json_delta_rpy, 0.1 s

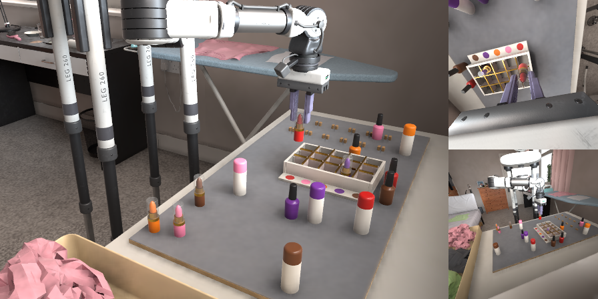R 608 130 169, 0 1 -100, -95 -31 0, 23. Base. Camera 1224 -638 540, -69 59 -43, 65 76 0

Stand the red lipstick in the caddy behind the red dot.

{"arm": {"position": {"x": 0.8, "y": 0.7, "z": -9.3}, "grip": 0.16}}
